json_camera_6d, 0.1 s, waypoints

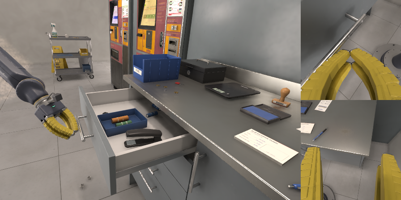R 324 86 -40, 50 43 75, 57 49 -66, 110. L -306 136 694, 66 75 4, -35 35 -87, 0. Camera 425, 5 -92 -39
{"right": {"position": [0.324, 0.086, -0.040], "rotation": [0.646, -0.763, -0.001, 0.573, 0.487, -0.659], "gripper": 0.110}, "left": {"position": [-0.306, 0.136, 0.694], "rotation": [0.665, -0.561, -0.493, -0.350, 0.349, -0.869], "gripper": 0.000}}

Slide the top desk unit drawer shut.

{"right": {"position": [0.324, 0.086, -0.040], "rotation": [0.646, -0.763, -0.001, 0.573, 0.487, -0.659], "gripper": 0.110}, "left": {"position": [-0.286, 0.133, 0.705], "rotation": [0.665, -0.561, -0.493, -0.350, 0.350, -0.869], "gripper": 0.000}}
